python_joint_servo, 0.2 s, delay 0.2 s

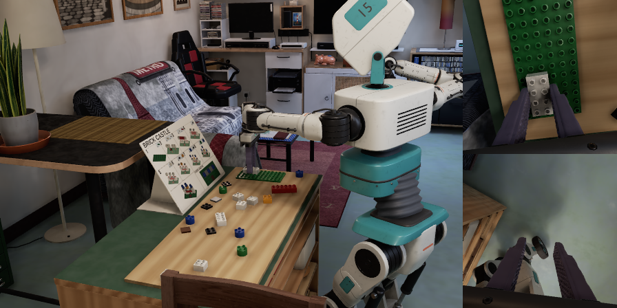R joints 128 92 -105 133 -75 107 -98, 280 -371 195, 0 0 -100, -63 -78 0, 44. L joints 86 9 -96 48 -89 82 -110, 603 101 38, 0 0 -100, -51 86 0, 30. Torso joints 334. Base. Camera -897 1406 803, 74 -59 -33, -64 -77 -4
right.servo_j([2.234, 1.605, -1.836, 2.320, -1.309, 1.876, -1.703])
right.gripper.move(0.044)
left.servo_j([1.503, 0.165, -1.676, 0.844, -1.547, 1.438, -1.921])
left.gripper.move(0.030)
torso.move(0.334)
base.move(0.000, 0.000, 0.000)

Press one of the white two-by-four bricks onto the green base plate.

left.gripper.move(0.044)
